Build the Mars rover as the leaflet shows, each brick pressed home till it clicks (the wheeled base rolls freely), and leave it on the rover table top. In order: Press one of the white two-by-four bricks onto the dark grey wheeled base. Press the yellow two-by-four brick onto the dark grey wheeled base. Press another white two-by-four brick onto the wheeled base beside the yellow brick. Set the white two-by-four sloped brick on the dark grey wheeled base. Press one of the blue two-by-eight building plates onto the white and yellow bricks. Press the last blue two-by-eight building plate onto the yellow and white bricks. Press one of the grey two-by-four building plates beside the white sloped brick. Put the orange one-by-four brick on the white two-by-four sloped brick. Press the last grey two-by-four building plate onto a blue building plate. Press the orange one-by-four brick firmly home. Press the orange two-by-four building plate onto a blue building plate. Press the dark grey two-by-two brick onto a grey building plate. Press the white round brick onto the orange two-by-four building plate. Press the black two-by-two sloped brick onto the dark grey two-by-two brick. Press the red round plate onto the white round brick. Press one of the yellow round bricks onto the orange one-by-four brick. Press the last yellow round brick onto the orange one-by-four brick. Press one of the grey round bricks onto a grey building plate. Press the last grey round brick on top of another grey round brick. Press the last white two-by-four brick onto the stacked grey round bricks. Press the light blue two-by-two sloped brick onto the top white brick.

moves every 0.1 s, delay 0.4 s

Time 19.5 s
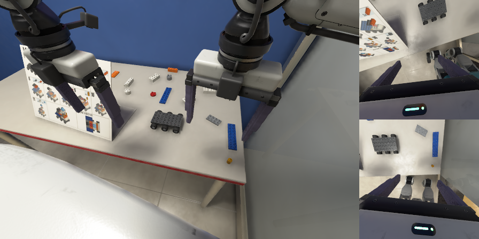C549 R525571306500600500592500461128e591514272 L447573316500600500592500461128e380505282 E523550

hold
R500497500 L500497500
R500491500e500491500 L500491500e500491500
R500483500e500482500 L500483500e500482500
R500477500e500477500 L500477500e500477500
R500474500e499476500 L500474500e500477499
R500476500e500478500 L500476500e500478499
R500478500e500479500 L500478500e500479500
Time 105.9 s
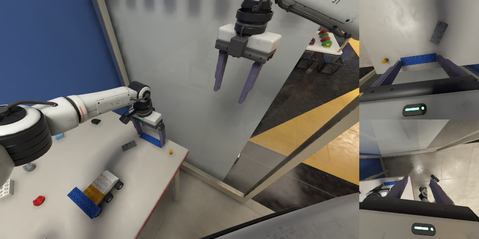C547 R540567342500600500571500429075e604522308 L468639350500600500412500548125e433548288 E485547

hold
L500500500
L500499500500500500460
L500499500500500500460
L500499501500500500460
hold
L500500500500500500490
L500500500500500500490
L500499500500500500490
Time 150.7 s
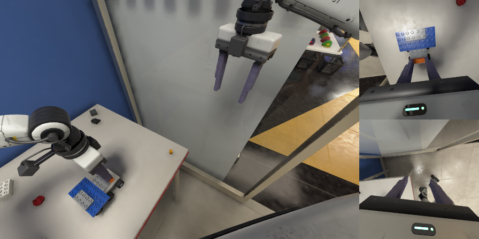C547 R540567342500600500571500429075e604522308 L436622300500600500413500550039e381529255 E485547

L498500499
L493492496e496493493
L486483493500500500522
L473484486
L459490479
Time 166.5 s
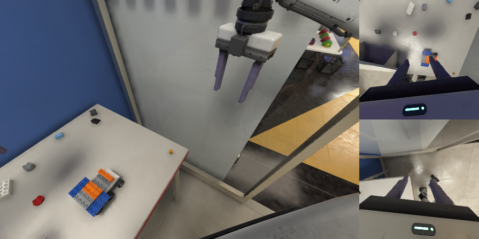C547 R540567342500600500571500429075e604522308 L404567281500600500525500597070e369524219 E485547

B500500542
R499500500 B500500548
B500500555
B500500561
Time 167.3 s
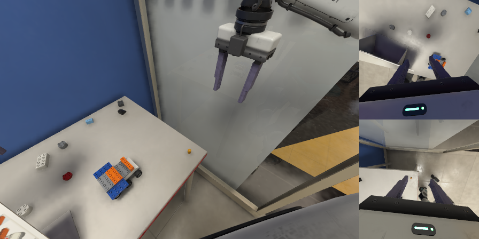C547 R540567342500600500571500429075e603522308 L404567281500600500525500597070e369524219 E485547

B500500579
B500500581
B500500583
L499500500 B500500583
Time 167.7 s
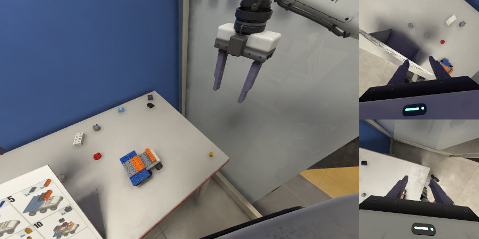C547 R540567342500600500571500429075e603522308 L404567281500600500525500597070e369524219 E485547

B500500582
B500500580
B500500578
B500500575
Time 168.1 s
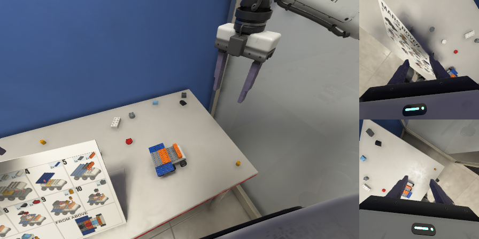C547 R540567342500600500571500429075e603522308 L404567281500600500525500597070e369524219 E485547

B500500572
B500500568
L501500500 B500500563
B500500557
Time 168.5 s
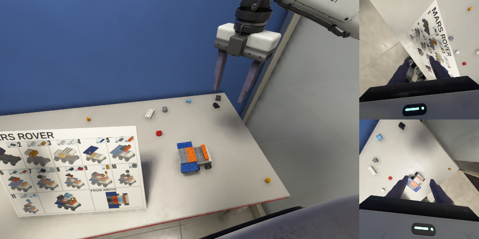C547 R540567342500600500571500429075e603522308 L404567281500600500525500597070e369524219 E485547

B500500550
R501500500 B500500544
B500500537
L500500501 B500500530
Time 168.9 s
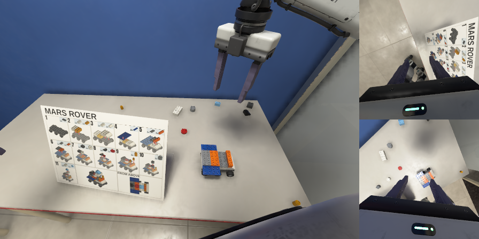C547 R540567342500600500571500429075e603522308 L404567281500600500525500597070e369524219 E485547

B500500522
R501500500 B500500515
L501500501
hold
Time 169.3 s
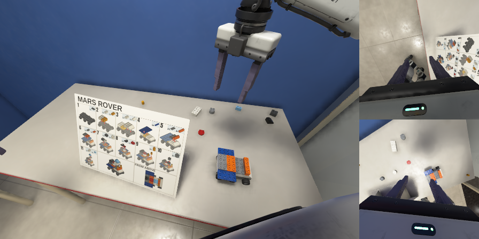C547 R540567342500600500571500429075e603522308 L404567281500600500525500597070e369524219 E485547

R501500500
hold
hold
R512500505499508501478
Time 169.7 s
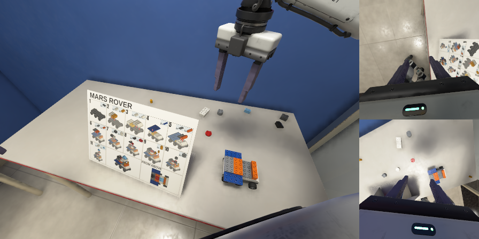C547 R540567342500600500571500429075e604522308 L404567281500600500525500597070e369524219 E485547

R526500511499518502500
R538500516498525503500
R544500519498529503500
R548500521498532503500
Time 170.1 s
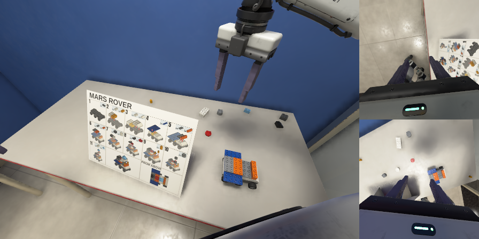C547 R540567342500600500571500429075e604522308 L404567282500600500525500597070e369524220 E485547

R549500521499533503500
R550500522500533503500
R550500522500533504500
R549500523501533504500
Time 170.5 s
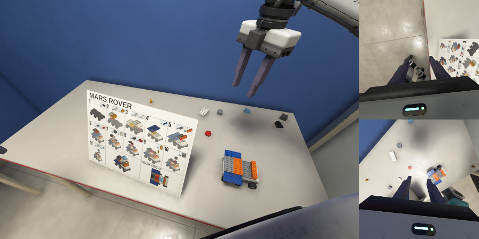C547 R555567348496600498542500409053e611524303 L404567282500600500525500597070e369524220 E485547

R549501523502532503500e510500488
R549503524502532503500
R549505523502533503500
R548512523503533503500
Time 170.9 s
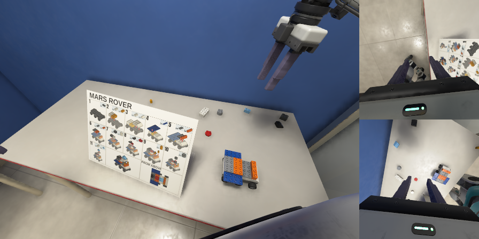C547 R577567358489599500493499400053e619527296 L404567282500600500525500597070e369524220 E485547

R547520523504533502500
R544527521504533502500
R541533520504533502500
R537538519504533501500
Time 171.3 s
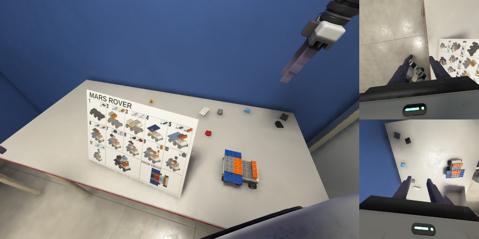C547 R599568368485599508446499416053e622527293 L404567282500600500525500597070e369524220 E485547

R534542517505533500500
R530545515505533500500
R528547513505533500500
R525549511505533499500
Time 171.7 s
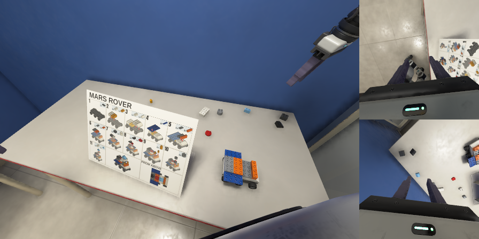C547 R618579377488597520412499452053e624530291 L404567282500600500525500597070e369524220 E485547

R522550510505533499500e497510505
R519550509505532498500e493510509
R517548507505531498500
R513543506504526498500
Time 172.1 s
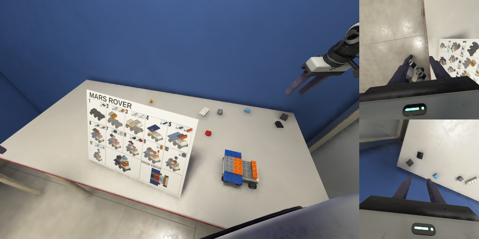C547 R632598383500596528400500501053e625536289 L404567282500600500525500597070e369524220 E485547

R509534504503520498500
R504519502501511499500
hold
hold
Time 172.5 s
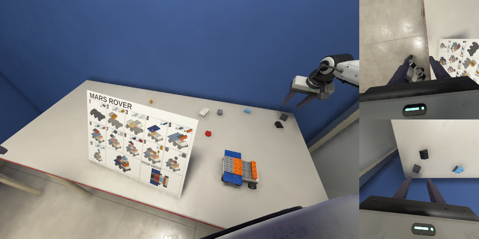C547 R642620387517594531412500548053e622541293 L404567282500600500525500597070e369524219 E485547

hold
hold
R501507499500501500500
R503514497
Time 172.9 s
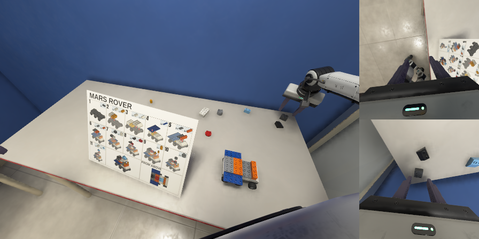C547 R645629388524593528423500564053e618545297 L404567282500600500525500597070e369524219 E485547

R503516498
R501514500
R500513500
R500513499
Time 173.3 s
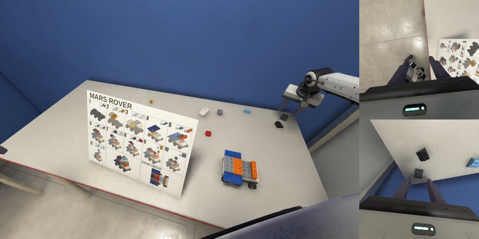C547 R645631387524593528423500564053e618546297 L404567282500600500525500597070e369524220 E485547

R500508500
hold
hold
R500499500500500500460
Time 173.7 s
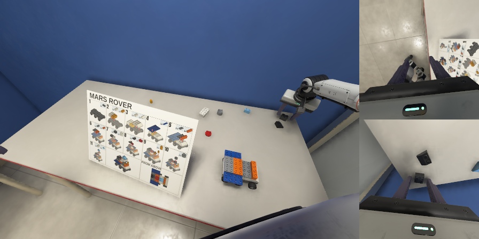C547 R646637387524593528423500564053e616549298 L404567282500600500525500597070e369524220 E485547

R500500500500500500460
R500500500500500500460
hold
R500500500500500500460
R500500500500500500490
R500499500500500500490
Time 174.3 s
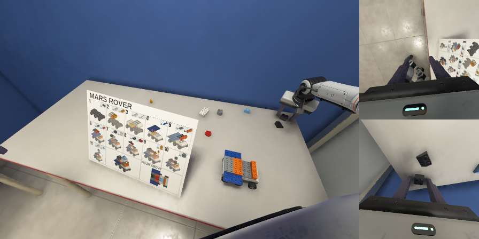C547 R645638387524593528423500564053e616550299 L404567282500600500525500597070e369524220 E485547

R500493500500500500490
R500486500
R500483500
R500484500
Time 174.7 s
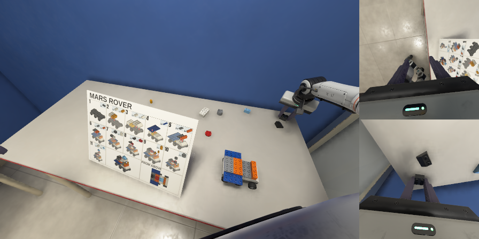C547 R645638387524593528423500564030e616550299 L404567282500600500525500597070e369524220 E485547

R500490499
hold
hold
hold
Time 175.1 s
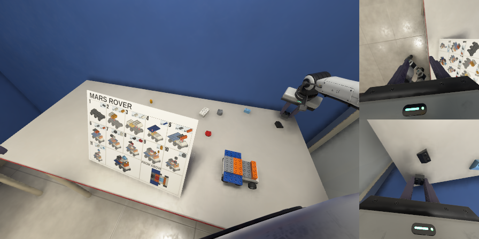C547 R645632387524593529423500564030e617547297 L404567282500600500525500597070e369524220 E485547

R490493494500494500500
R480485486500486500500
R471481478500480500500
R463481473500477501500
R458484470500475501500
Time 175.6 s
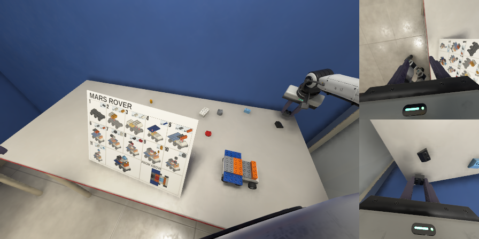C547 R645631387524593528423500564030e618546297 L404567282500600500525500597070e369524220 E485547

R455486469499474501500
R454489468499473501500
R454492467499473501500
R453495466499473501500
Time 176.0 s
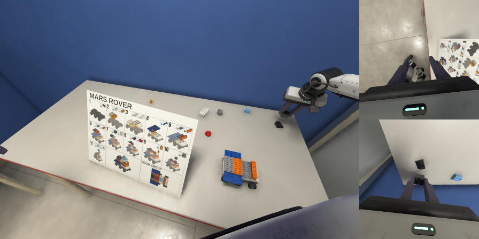C547 R633624378516592534409500542030e629541283 L404567282500600500525500597070e369524220 E485547

R453496466499473501500
R454498466500473501500
R454500465500473500500e504499486
R453500465499473500500e503501490
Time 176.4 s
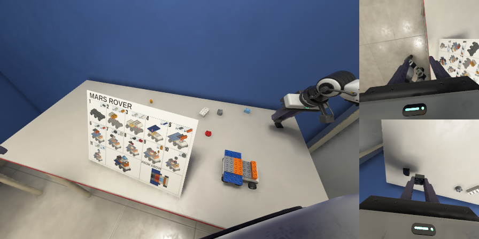C547 R614619364502593538400501503030e635538270 L404567282500600500525500597070e369524220 E485547

R453500465499473501500e502501494
R454501464499473501500e501499496
R455501464499473501500e500500500
R455500464499474501500e499501505
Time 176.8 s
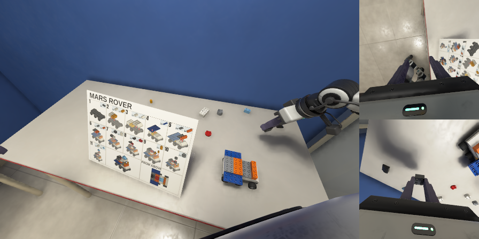C547 R594617350487592536407501464030e638536262 L404567282500600500525500597070e369524220 E485547

R455500464499474500500e498501509
R456500465500474500500e497502513
R459500467500475501500
R465500471499479501500
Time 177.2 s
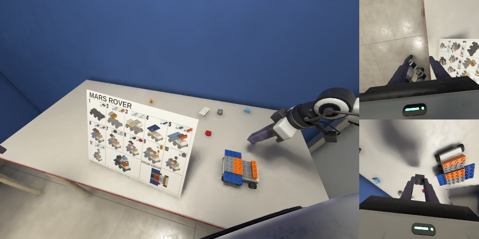C547 R574617334474593527429501430030e638536260 L404566282500600500525500597070e369524220 E485547

R473500477499484500500
R485500487500491500500
hold
hold
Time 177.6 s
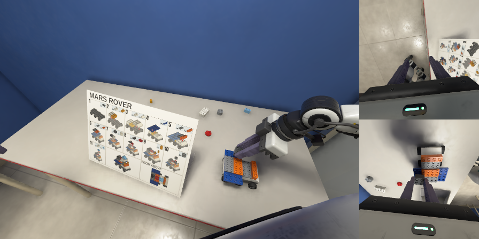C547 R555617319466593515460501408030e637537265 L404567282500600500525500597070e369524220 E485547

hold
hold
R501507500
R502512500
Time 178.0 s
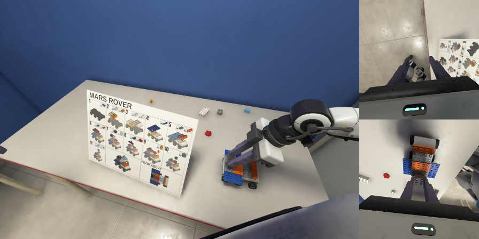C547 R548617312464593510475500403030e636538269 L404567282500600500525500597070e369524220 E485547

R501511500
R500506501
R500503500
hold
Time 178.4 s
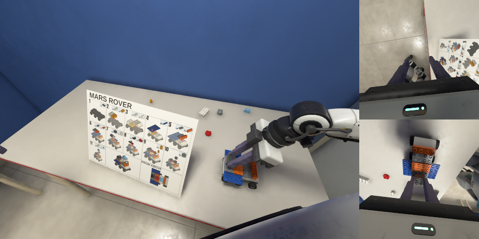C547 R548619312464593510475500403030e636538269 L404567282500600500525500597070e369524220 E485547

hold
hold
hold
R500505500
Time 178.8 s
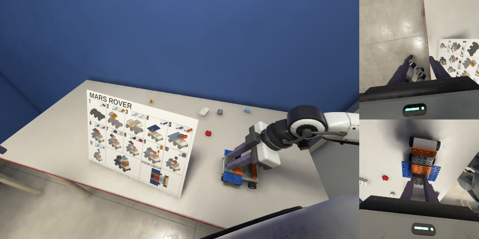C547 R548621313464593510475500403030e635538270 L404567282500600500525500597070e369524220 E485547

R500509500
R501511500
R501510500
hold
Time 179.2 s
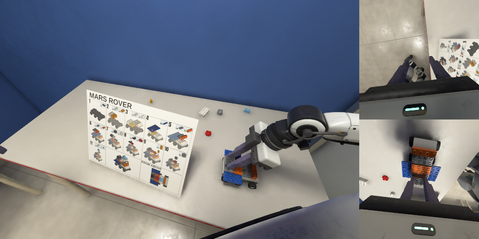C547 R548621313464593510475500403030e635538270 L404567282500600500525500597070e369524220 E485547

hold
R503506499
R504503499
R503502499
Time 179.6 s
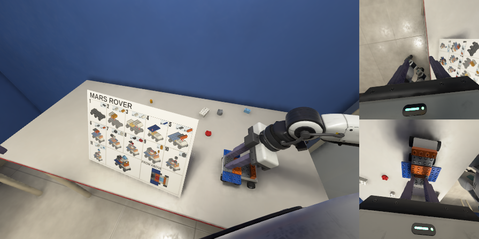C547 R548622313463592511475501403031e635539271 L404567282500600500525500597070e369524220 E485547

hold
hold
R501502500499500500513
hold
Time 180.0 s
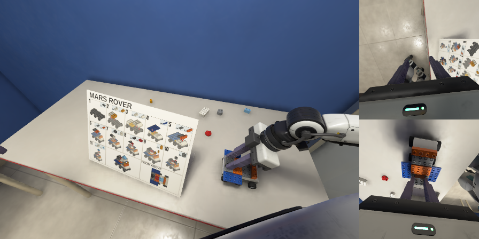C547 R548622313463592510475501403030e635538270 L404567282500600500525500597070e369524220 E485547

hold
hold
hold
R499493500500499499500
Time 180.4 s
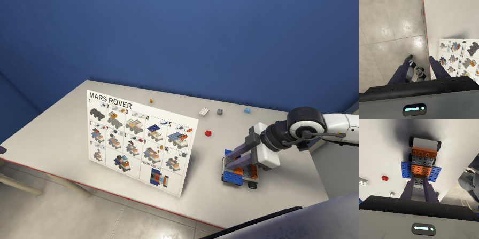C547 R548622313463592510475500403030e635538270 L404567282500600500525500597070e369524220 E485547

R498480501500497499510
R490476510499490497500
R479483523499480495500e479502548
R470490533499473493500e464501566
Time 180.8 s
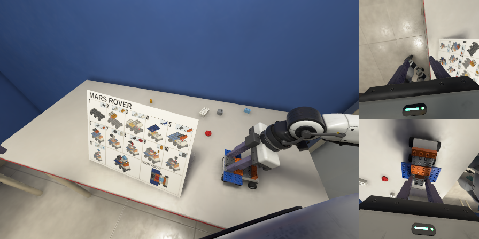C547 R549622313464593509475500403043e635538270 L404567282500600500525500597070e369524220 E485547

R467494537500471492500
R466497537502470492500
R465499537503470493500
R466501538503470493500
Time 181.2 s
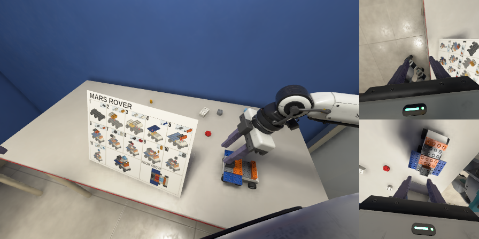C547 R542615319467595501496500400053e631539279 L404567282500600500525500597070e369524220 E485547

R466503539504471493500
R467508540506471494500e442500529
R468514539507470495500e442500523
R470521537507471495500
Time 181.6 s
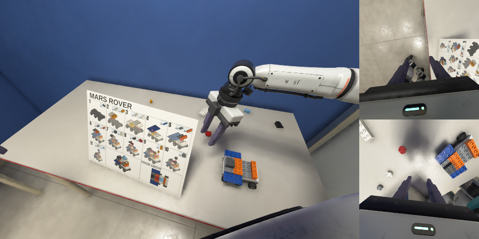C547 R527613335481598491541499409053e610540305 L404567282500600500525500597070e369524220 E485547

R472526535507472496500
R478529529507475497500
R485528522507479498500
R491520514505486499500
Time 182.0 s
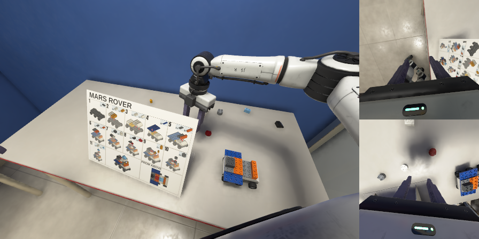C547 R513616352494599492576499435053e584539319 L404566281500600500525500597070e369524220 E485547

R497510506
hold
hold
hold
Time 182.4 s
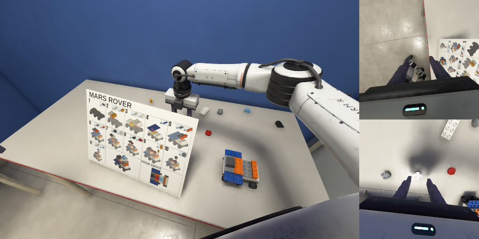C547 R504628363500600498594499466053e565544321 L404566282500600500525500597070e369524220 E485547

R500501500
R499507500
R499514500500501500500
R500515500
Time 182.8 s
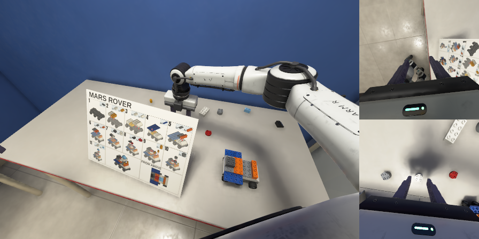C547 R504629364500600500595500468053e563545321 L404566282500600500525500597070e369524220 E485547

R500514500
R500513501
R500512500
R500507500
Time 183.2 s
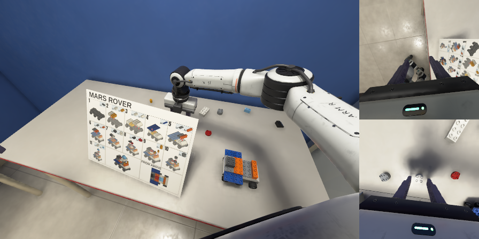C547 R503633364500600500594500467053e562547321 L404566282500600500525500597070e369524220 E485547

hold
R500500500
R500500500500500500460
R500500500500500500460
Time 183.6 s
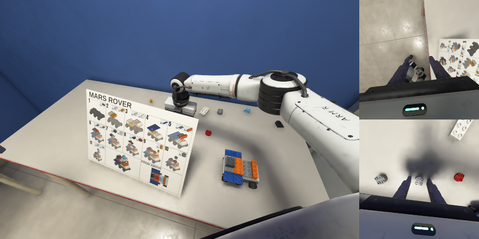C547 R503638364500600500594500467053e561550320 L404566282500600500525500597070e369524220 E485547

R500500500500500500460
hold
R500500500500500500463
hold
R500499500
R500493500
